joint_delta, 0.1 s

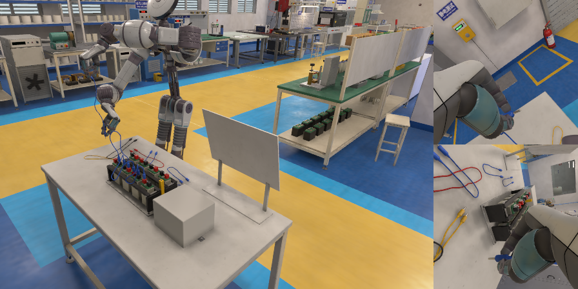R joints 41 13 -48 98 39 -60 -59, 665 164 188, 64 7 -77, -15 99 -3, 0, tips 21 43 153, 25 70 155, 9 55 79. L joints 115 47 -99 114 69 -69 64, 667 100 513, 4 -1 -100, -98 17 -4, 0, tips 20 -43 153, 24 -70 155, 9 -55 79. Torso joints 569. Base. Camera 1539 1654 920, -71 -55 -44, -62 78 3

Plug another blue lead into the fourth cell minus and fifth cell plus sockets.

R505516504515535493483500t502511497i502489496m500501499 L487529501506494551417500t503487496i502512496m500500500
